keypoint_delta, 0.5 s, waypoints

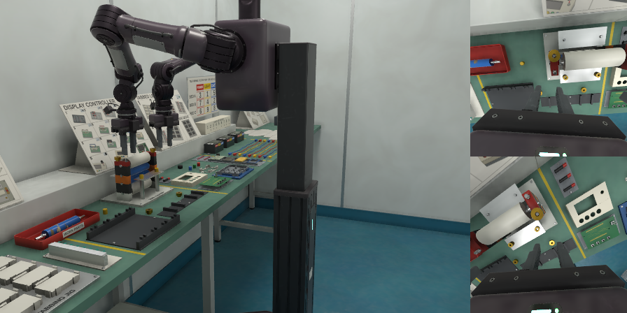R -281 321 1622, 0 100 0, 74 0 67, 33. L -386 315 1468, 0 100 0, 53 0 85, 30. Base. Camera 525, 0 22 97, 100 1 0

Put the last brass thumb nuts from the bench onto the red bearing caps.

R545588461515500489488500510 L564557440499500506503500494 B500500500
